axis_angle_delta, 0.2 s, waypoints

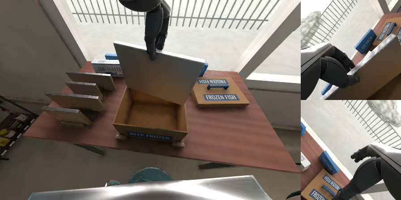R 482 -299 471, 0 0 -100, 100 0 0, 96, tips 15 -12 123, 21 106 124, 4 106 125. L 432 -31 327, 5 -1 -100, -88 48 -5, 11, tips 15 -34 125, 21 -60 125, 4 -60 126. Base. Head -4 53. Camera 181 -4 460, 60 -4 -80, -6 -100 0

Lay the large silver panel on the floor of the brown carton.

right position: 0.0 0.0 0.0
left position: 0.0 0.0 -0.1; rotation: -0.01 0.05 -1.00 0.5; gripper: 0.0; thumb: 0.1 -1.4 -0.5; index: 0.0 0.7 -0.3; middle: 0.0 0.5 -0.2
base: 0.0 0.0 0.0
head: -0.1 -0.1
